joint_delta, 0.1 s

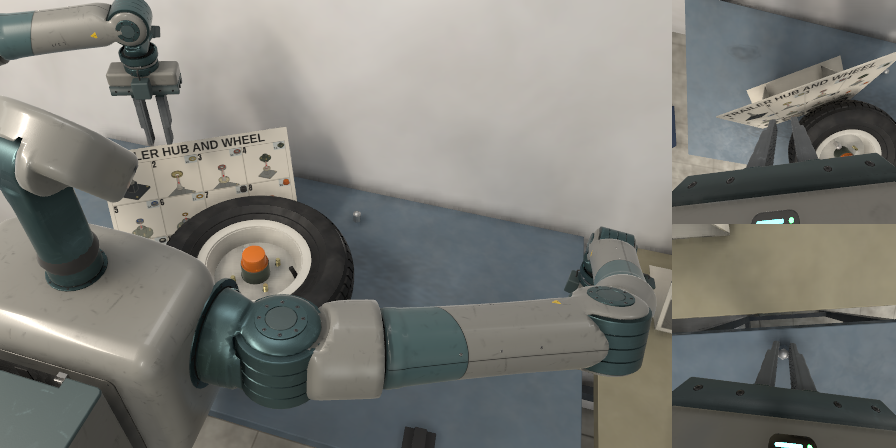R joints 82 70 -110 66 -81 64 -84, 551 -694 24, 0 0 -100, -98 21 0, 18. L joints 105 44 -92 110 -77 95 -94, 560 218 323, 0 0 -100, 34 -94 0, 27. Torso joints 747. Base. Camera -279 -412 1086, 67 20 -72, 29 -96 1

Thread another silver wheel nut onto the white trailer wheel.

R523514504524487523514482 L500500500501500500500500 B500500500
